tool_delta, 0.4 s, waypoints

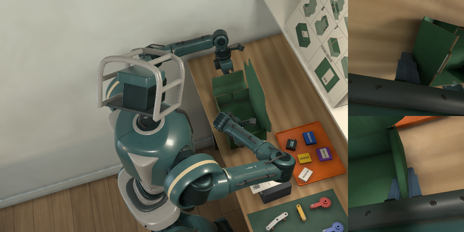R 73 1569 981, 51 85 9, 21 -2 -98, 9. L -2 1525 1269, 7 95 -30, 21 -31 -93, 0. Base. Camera 1591, -13 80 58, 99 16 0

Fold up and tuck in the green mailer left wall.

R497500507498506498491 L501546498508500500501 B500500500
